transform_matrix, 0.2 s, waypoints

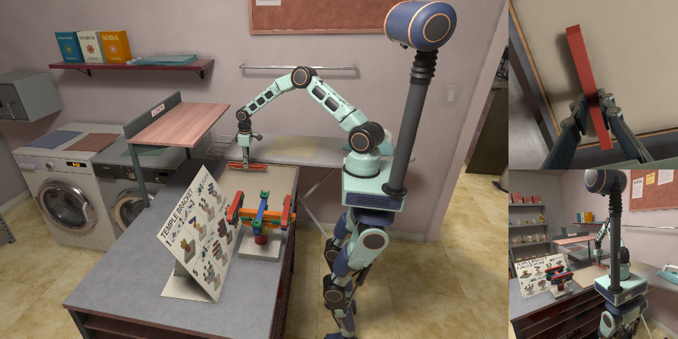R 590 -202 64, 1 0 -100, -7 100 0, 19. Base. Camera 182 1160 844, 22 -84 -50, -97 -24 -3
matrix: -0.998 -0.066 0.008 0.590 -0.067 0.998 -0.003 -0.202 -0.008 -0.003 -1.000 0.064; gripper: 0.019
base: 0.000 0.000 0.000

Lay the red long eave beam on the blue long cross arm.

matrix: -0.992 -0.124 0.008 0.576 -0.124 0.992 0.002 -0.168 -0.008 0.001 -1.000 0.101; gripper: 0.010
